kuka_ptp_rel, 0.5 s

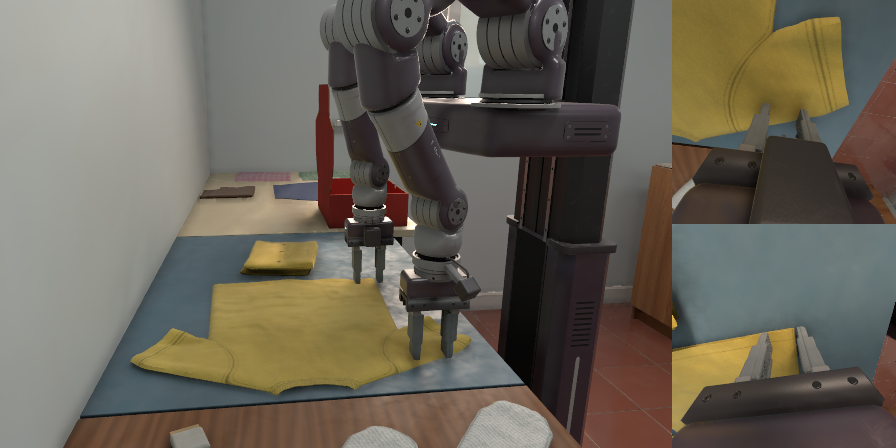R joints -36 53 52 95 -1 -20 -53, 228 -66 15, -1 0 -100, -100 0 1, 37. L joints 28 58 52 103 -1 -32 -118, 197 259 15, 0 -1 -100, -100 1 0, 40. Torso joints 842. Base. Camera 451 970 403, -14 -96 -25, -99 14 1

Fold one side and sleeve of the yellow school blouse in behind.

R: PTP_REL {A1 0.18, A2 0.60, A3 -0.12, A4 -0.61, A5 -0.02, A6 0.14, A7 -0.17}
L: PTP_REL {A1 -0.07, A2 0.61, A3 0.20, A4 -0.61, A5 -0.12, A6 -0.56, A7 0.16}
L: GRIP(37.6)
